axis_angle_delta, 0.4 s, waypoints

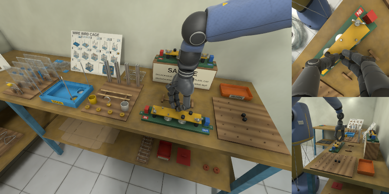R 608 43 82, 0 0 -100, 70 71 0, 5, tips 0 -14 177, 15 14 178, -15 14 178. Camera 135 27 544, 69 27 -67, 36 -93 0

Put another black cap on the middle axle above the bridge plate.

position: 0.0 0.0 -0.4; rotation: -0.75 0.12 0.64 0.1; gripper: 0.0; thumb: 0.0 0.6 -0.2; index: 0.0 -0.4 -0.2; middle: 0.0 -0.5 -0.2
